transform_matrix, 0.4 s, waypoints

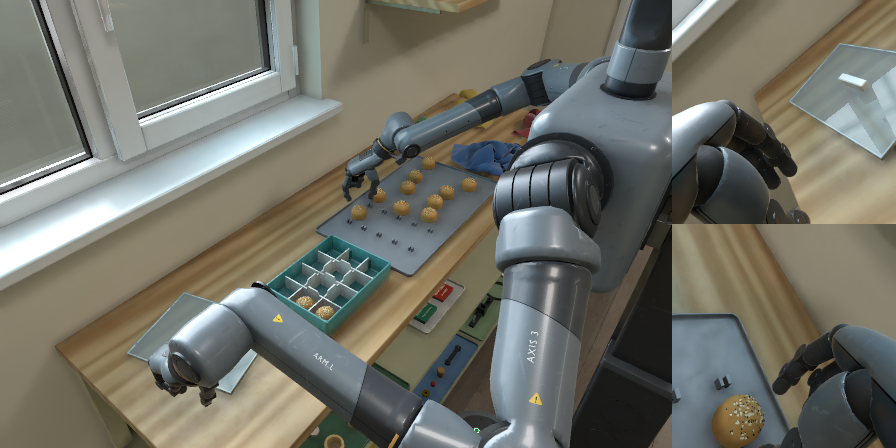R 635 -177 66, 1 0 -100, 79 62 0, 28, tips 17 16 123, 26 77 125, 6 44 75, -13 40 66. L 399 539 168, 0 0 -100, -100 0 0, 29, tips 17 -24 123, 26 -70 125, 6 -70 124, -13 -40 67. Base. Camera -57 740 801, 52 -62 -59, -77 -64 -1
right matrix: -0.616 0.787 0.007 0.635 0.787 0.616 -0.003 -0.177 -0.007 0.004 -1.000 0.066; gripper: 0.028; thumb: 0.017 0.016 0.123; index: 0.026 0.077 0.125; middle: 0.006 0.044 0.075; ring: -0.013 0.040 0.066
left matrix: 0.000 -1.000 0.000 0.399 -1.000 0.000 0.000 0.539 0.000 0.000 -1.000 0.168; gripper: 0.029; thumb: 0.017 -0.024 0.123; index: 0.026 -0.070 0.125; middle: 0.006 -0.070 0.124; ring: -0.013 -0.040 0.067
base: 0.000 0.000 0.000

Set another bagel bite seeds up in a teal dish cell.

right matrix: -0.616 0.788 0.008 0.629 0.788 0.616 -0.004 -0.164 -0.008 0.004 -1.000 0.034; gripper: 0.031; thumb: 0.017 0.014 0.123; index: 0.026 0.078 0.125; middle: 0.006 0.044 0.074
left matrix: 0.000 -1.000 0.000 0.399 -1.000 0.000 0.000 0.540 0.000 0.000 -1.000 0.168; index: 0.026 -0.070 0.124; middle: 0.006 -0.069 0.124
